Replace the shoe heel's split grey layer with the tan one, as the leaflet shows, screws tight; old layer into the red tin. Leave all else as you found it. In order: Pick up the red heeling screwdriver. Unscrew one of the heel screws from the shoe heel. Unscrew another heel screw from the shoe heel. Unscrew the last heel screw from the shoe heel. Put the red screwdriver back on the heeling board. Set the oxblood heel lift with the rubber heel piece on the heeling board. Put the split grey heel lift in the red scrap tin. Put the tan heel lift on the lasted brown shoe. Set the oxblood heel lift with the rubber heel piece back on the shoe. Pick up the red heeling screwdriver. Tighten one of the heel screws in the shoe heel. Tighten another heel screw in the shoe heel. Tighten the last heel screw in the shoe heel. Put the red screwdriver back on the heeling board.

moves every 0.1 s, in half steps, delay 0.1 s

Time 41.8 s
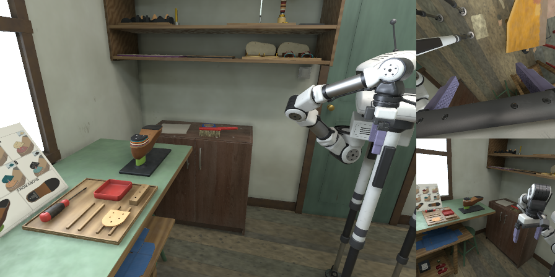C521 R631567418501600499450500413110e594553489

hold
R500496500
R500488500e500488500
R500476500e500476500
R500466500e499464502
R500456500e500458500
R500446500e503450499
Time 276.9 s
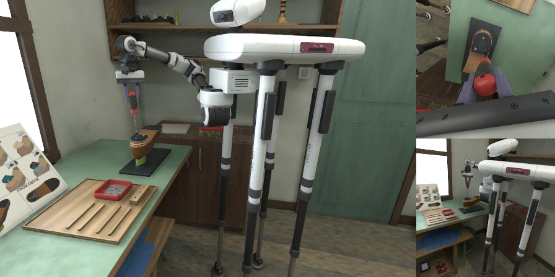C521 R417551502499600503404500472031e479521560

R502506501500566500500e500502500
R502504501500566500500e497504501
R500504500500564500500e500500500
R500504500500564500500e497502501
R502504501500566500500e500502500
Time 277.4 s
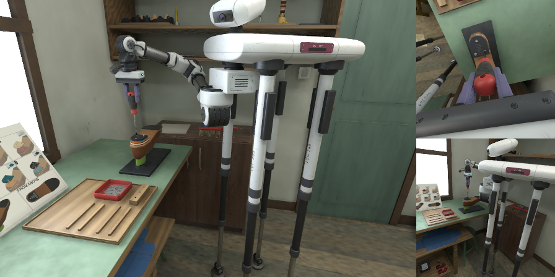C521 R417551502501600503404500527031e479521559

R502504501500566500500e499504502
R502504501500566500500e502500501
R500504500500564500500e499504502
R500504500500566500500e500502500
R500504500500566500500e499504502
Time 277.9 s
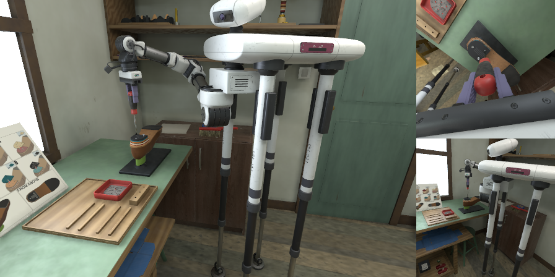C521 R418551502502600502433500574031e479521560

R500504500500566500500e504500502
R501504498500564500500e501504503
R501504498500564500500e500502500
R501504498500564500500e501504503
R500504500500566500500e505502502
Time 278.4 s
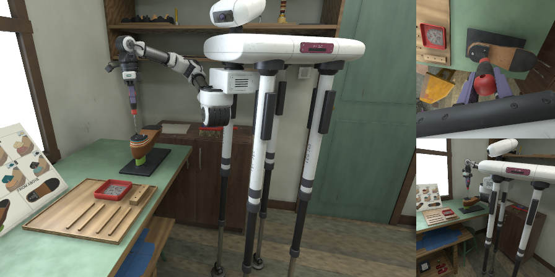C521 R418551502503600501483500599031e479521560

R500504500500566500500e505500502
R500504500500564500500e504502502
R500500500500498500500e500500500
hold
hold
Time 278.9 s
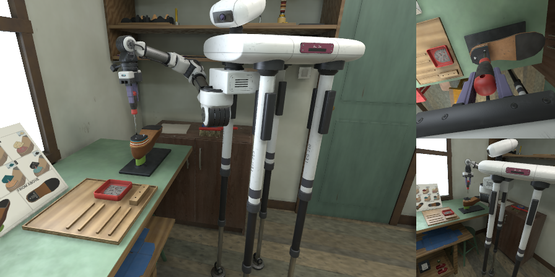C521 R418551502503600499511500599031e480521560

hold
hold
R500504500500518500500e500502500
R500506500500534500500e502502501
R500508500500538500500
R498508499500532500500e499504502
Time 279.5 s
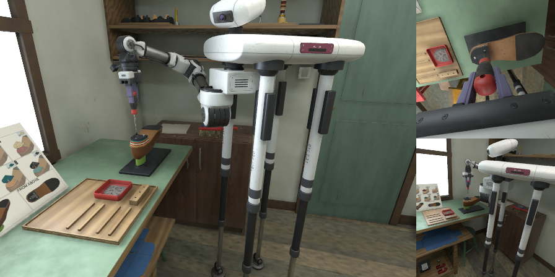C521 R418551502503600499520500598031e480521560

R498508499500522500500e497508503
Re497510503
hold
hold
hold
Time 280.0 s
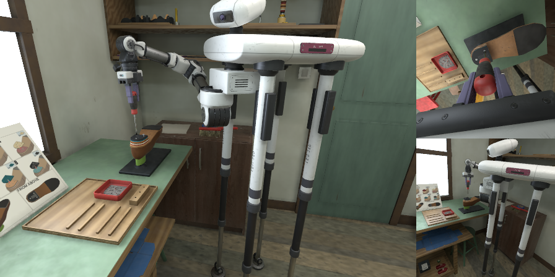C521 R418551501503600499533500594031e480522560

R500504500500480500500
R499500502500460500500
R499492502500464500500
R500484500500476500500e495496498
R500478500500448500500e499484493
